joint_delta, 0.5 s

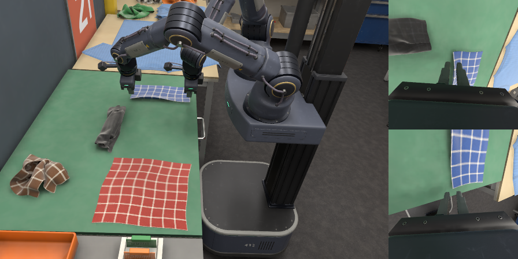R joints -63 58 -24 109 -14 49 56, 326 -24 811, 1 -43 -90, 0 -91 43, 14. L joints 0 62 23 77 -22 44 27, 554 -24 811, 0 -43 -90, 0 -90 43, 14. Torso joints 475. Base. Camera 367 1029 1443, -6 -79 -61, -100 1 7

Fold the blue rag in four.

R619366501637423342326528 L512481519551453491392529 B500500500
